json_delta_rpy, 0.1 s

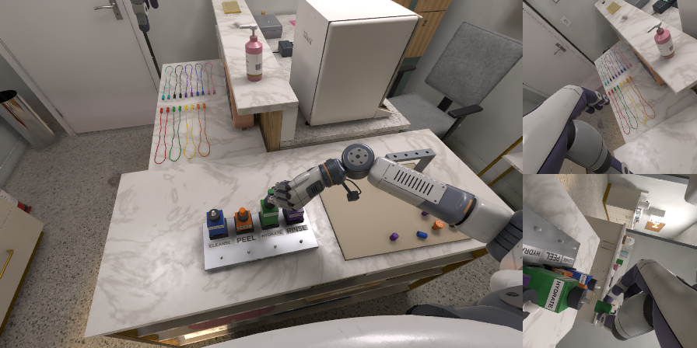R 458 -118 179, 56 67 -49, -77 64 0, 5, tips 15 32 124, 16 58 126, 7 45 62, -10 43 56, -22 42 51. L 619 81 560, 0 0 -100, -100 0 0, 96, tips 15 12 123, 21 -106 124, 4 -106 125, -13 -107 122, -28 -104 102. Base. Camera 124 -16 688, 62 -13 -77, -20 -98 0

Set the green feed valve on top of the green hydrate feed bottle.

{"right": {"position": {"x": -0.4, "y": 0.4, "z": -3.3}, "grip": 0.00}}
